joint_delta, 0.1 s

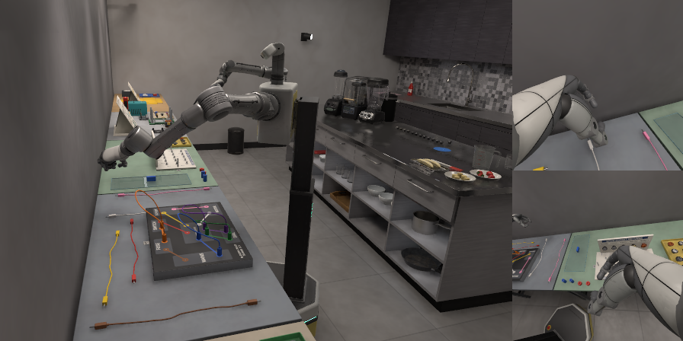R joints 18 101 -4 115 133 -68 27, 466 -372 405, -42 54 -73, 91 29 -31, 14, tips 16 29 122, 18 72 124, 7 47 81, -11 44 71. L joints 64 94 -98 98 39 -2 112, 660 524 233, 29 -55 -79, -88 -47 0, 19, tips 16 -27 122, 17 -76 123, 6 -47 80, -11 -44 72. Torso joints 845. Base. Camera -198 1938 759, 16 -93 -32, -98 -19 4

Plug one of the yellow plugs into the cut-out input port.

R496506504505504505501501t500500500i500501500m500500500r500500501 L494504505502499503500501t500500500i500500500m500500499r500500500 B496508500
